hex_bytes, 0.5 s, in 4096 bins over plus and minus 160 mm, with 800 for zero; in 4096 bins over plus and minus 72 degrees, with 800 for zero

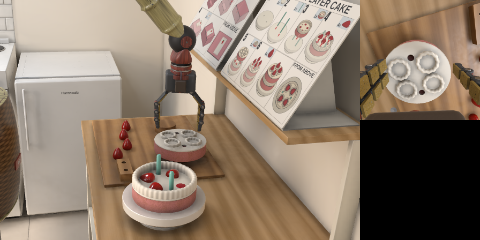R 20 583 1360, 0 100 -1, -100 0 -2, 115. Base. Camera 1611, 2 38 92, 100 -4 0

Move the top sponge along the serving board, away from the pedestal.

5FA7658898078026A1000800800800
